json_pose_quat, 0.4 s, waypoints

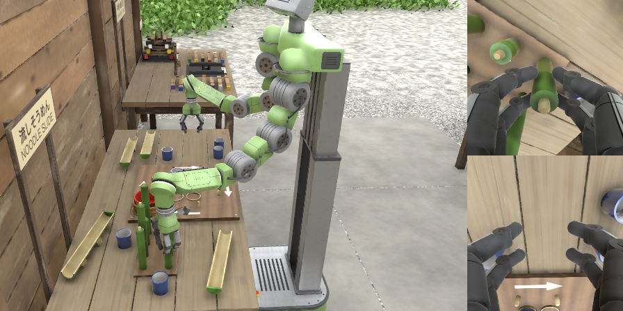R 441 -450 132, 0 0 -100, -100 0 0, 51, tips 19 -33 147, 18 34 146, -18 34 146, -18 -34 147. L 524 466 100, -1 0 -100, -50 87 0, 15, tips 18 15 147, 18 -16 147, -18 -16 147, -18 16 147. Base. Camera 422 1646 1086, -9 -88 -47, -100 8 3
{"right": {"position": [0.441, -0.450, 0.132], "rotation": [0.000, 0.705, -0.709, 0.001], "gripper": 0.051, "thumb": [0.019, -0.033, 0.147], "index": [0.018, 0.034, 0.146], "middle": [-0.018, 0.034, 0.146], "ring": [-0.018, -0.034, 0.147]}, "left": {"position": [0.524, 0.466, 0.100], "rotation": [0.003, 0.258, -0.966, -0.001], "gripper": 0.015, "thumb": [0.018, 0.015, 0.147], "index": [0.018, -0.016, 0.147], "middle": [-0.018, -0.016, 0.147], "ring": [-0.018, 0.016, 0.147]}, "base": [0.000, 0.000, 0.000]}

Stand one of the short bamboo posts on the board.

{"right": {"position": [0.440, -0.450, 0.132]}, "left": {"position": [0.523, 0.465, 0.093], "rotation": [0.001, 0.258, -0.966, -0.002], "gripper": 0.000, "thumb": [0.018, 0.007, 0.147], "index": [0.018, -0.008, 0.147], "middle": [-0.018, -0.008, 0.147], "ring": [-0.018, 0.008, 0.147]}}
